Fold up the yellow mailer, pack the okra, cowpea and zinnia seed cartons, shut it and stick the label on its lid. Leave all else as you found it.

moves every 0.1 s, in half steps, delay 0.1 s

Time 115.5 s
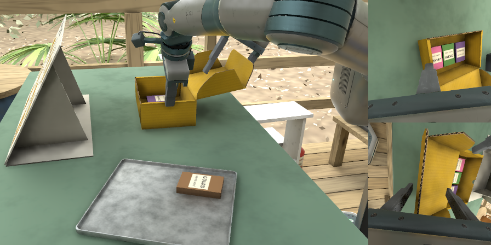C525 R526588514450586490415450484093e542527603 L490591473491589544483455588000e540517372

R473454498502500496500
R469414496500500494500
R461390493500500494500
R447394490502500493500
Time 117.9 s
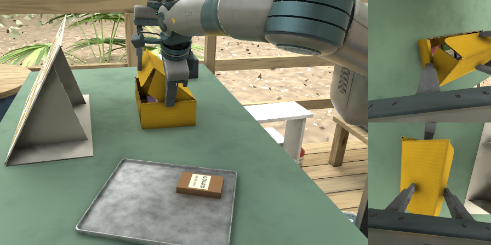C525 R479579504494600499402494481081e532528573 L490591473491589544483455588000e540517372

R511526503503500486500
R503524503504500480500
R496522501505500479500
R489520500504500480500
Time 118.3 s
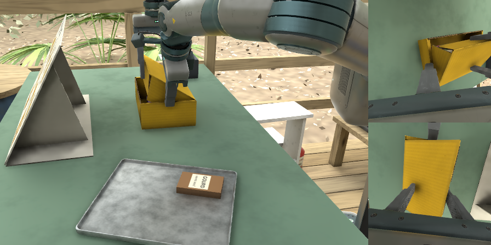C525 R480583505503600501402503481081e531531571 L490591473491589544483455588000e540517372

R485518498505500485500
R482518498502500490500
R479520498
R473520498498500504500
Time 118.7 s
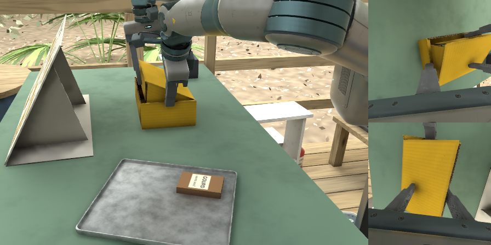C525 R478586504513599503403513480082e529534562 L490591473491589544483455588000e540517372

R475520496498500513510e500506503 L503516503
R482518498497502517500e502498523
R492516500496502520500e503500538
R499514501495500518500
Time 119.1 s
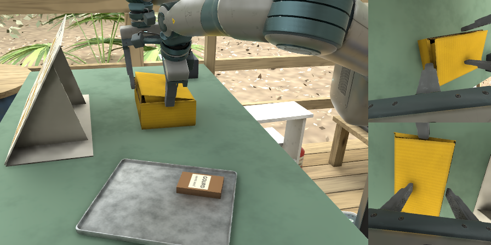C525 R475590504508600502402508481093e529535561 L490592473491589544483455588000e540517372

R500512500497500514500
R500512500
R499510501
hold
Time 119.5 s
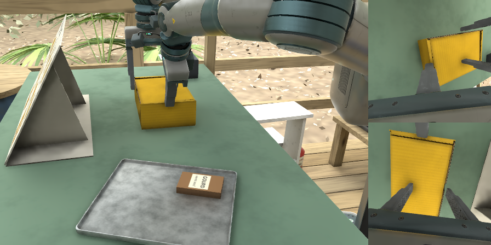C525 R475591504501600500402501481093e529535567 L490592473491589544483455588000e540517372

hold
R499496501 L504506499
R500478503 L504492493
R501450516499500501500 L508470479493500498500e513482496
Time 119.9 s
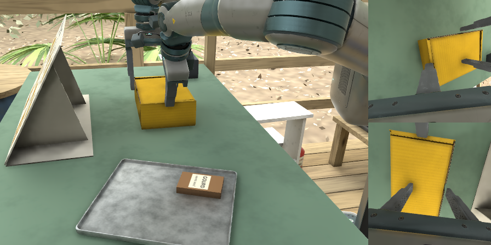C525 R474591504502600501402502481093e529535567 L490591473491589544483455588000e540517372

R504424534500500500500 L514448462490500498532e523470492
R510430567502500493500 L525438441480500496500
R514448597503500489500e511472541 L532448423470500495540
R513472622503500483500e519476562 L536462409461500493531
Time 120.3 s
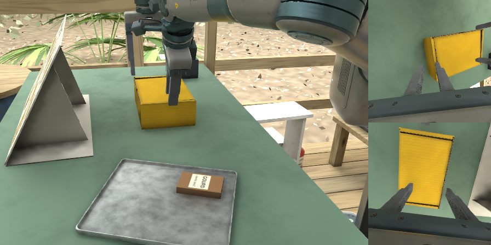C525 R475580510503600501402503481093e531530569 L492584465493592537483462591043e544513370

R512482633502500482497e520474566 L537472402456500491540
R515486639502500482500e522472564 L540474400455500490528
R516486641505500482500e525470556 L539476404458498490517
R515488642505500482500e527468549 L531480422466498493500
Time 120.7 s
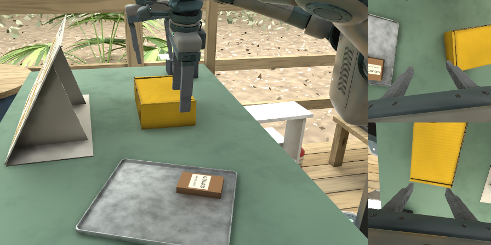C525 R477577533514599502403514481090e534525581 L498579449497599514481486597100e549505370

R515492642505500485500e522478547 L523484446475500496500
R513500641503500486500e522484547 L514492471
R513504641503500486500e521490543
R512508642503500486500e518502540
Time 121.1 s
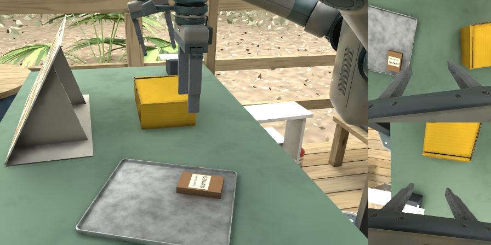C525 R479577557523597504405524481090e539520591 L502577439499600501481499598100e552501370

R513508641503500489500e514504539 L503498500499500499500
R512508636503500489500e509506527
R513506625503500489500e511508520
R511504599503500492500e501512510
